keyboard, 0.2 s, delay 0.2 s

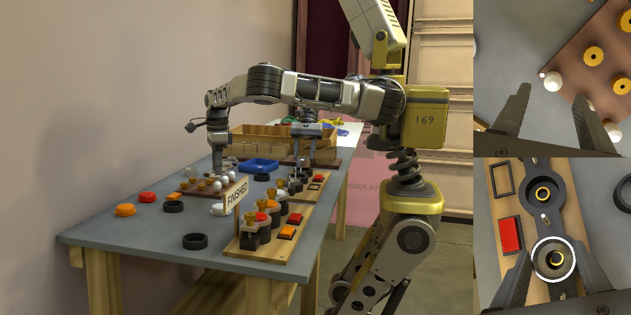R 240 335 1495, -16 87 -46, -94 0 33, 46. L -58 324 1267, 0 100 0, -19 0 98, 47. Base. Camera 417, 0 22 97, 100 0 0

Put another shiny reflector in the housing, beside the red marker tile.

R> f4 x2
